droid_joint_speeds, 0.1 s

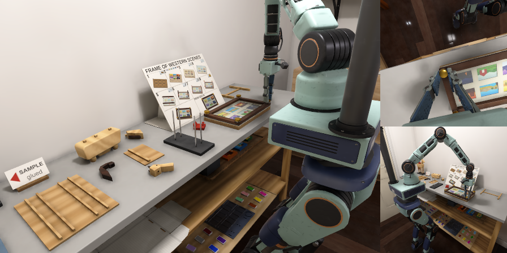R joints 34 46 -22 98 24 41 112, 369 -393 65, 1 0 -100, 0 100 0, 23. Torso joints 385. Base. Camera -167 747 477, 63 -66 -41, -74 -66 -6

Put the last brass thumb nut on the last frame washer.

[-0.26, 0.09, -0.29, -0.02, 0.23, 0.07, 1.05, 0.72, 0.003, 0.000, 0.000, 0.00]
